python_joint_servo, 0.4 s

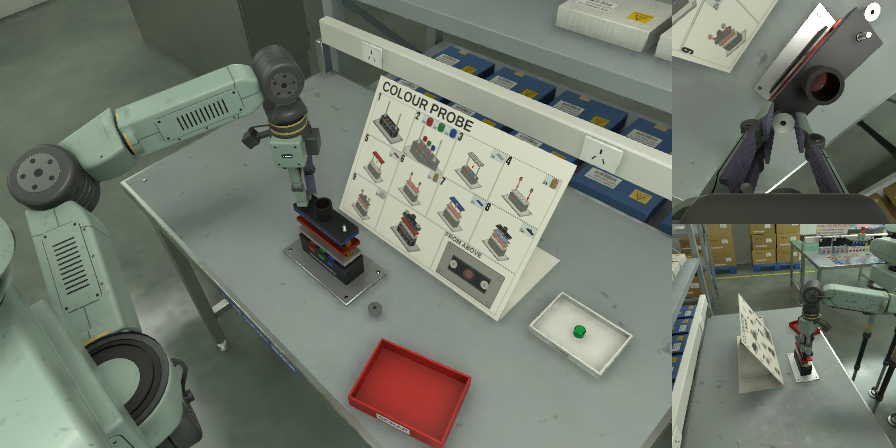R joints -80 114 80 99 65 96 -152, 658 212 162, 0 0 -100, -77 -64 0, 23. Torso joints 588. Base. Camera 267 -413 820, 41 56 -72, 73 -67 -11
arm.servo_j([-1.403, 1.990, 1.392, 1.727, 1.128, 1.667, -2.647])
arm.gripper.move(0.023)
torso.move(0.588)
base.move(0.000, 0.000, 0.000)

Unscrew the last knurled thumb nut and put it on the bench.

arm.servo_j([-1.396, 1.964, 1.364, 1.721, 1.150, 1.701, -2.888])
arm.gripper.move(0.014)
